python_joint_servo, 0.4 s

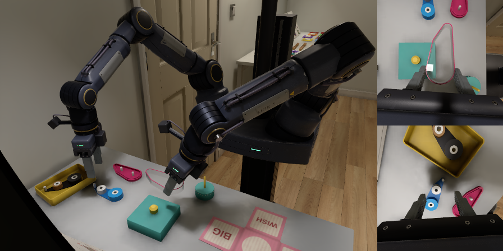R joints 12 45 7 71 -28 64 -115, 578 -301 86, 1 0 -100, -86 -51 -1, 58. L joints -2 55 28 79 -23 50 -58, 534 -46 93, -1 -43 -90, -100 3 0, 56. Torso joints 484. Base. Camera 983 273 544, -76 -46 -46, -51 86 -3
right.servo_j([0.202, 0.781, 0.129, 1.244, -0.492, 1.120, -2.007])
right.gripper.move(0.058)
left.servo_j([-0.036, 0.961, 0.491, 1.383, -0.393, 0.873, -1.019])
left.gripper.move(0.056)
torso.move(0.484)
base.move(0.000, 0.000, 0.000)

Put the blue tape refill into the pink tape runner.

right.servo_j([0.062, 0.814, 0.037, 1.335, -0.451, 1.020, -1.508])
left.gripper.move(0.045)
